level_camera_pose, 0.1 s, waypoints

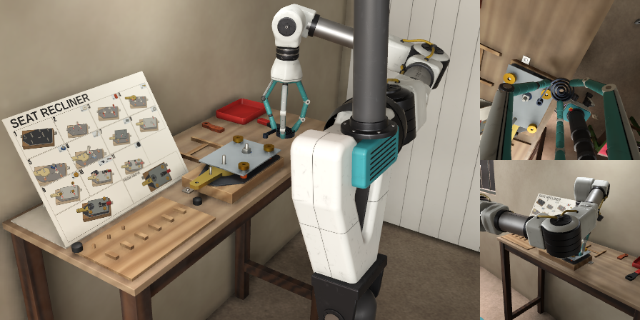R 127 601 1411, 0 100 0, 78 0 -62, 47, tips 0 -29 199, 25 15 199, -27 16 199. Base. Camera 708, 0 44 90, 100 -1 0
R532650603500600500578500438047t500500500i500500500m500500500 B500500500

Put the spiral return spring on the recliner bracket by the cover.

R516651593500600500590500457033t500518495i474486491m527483491
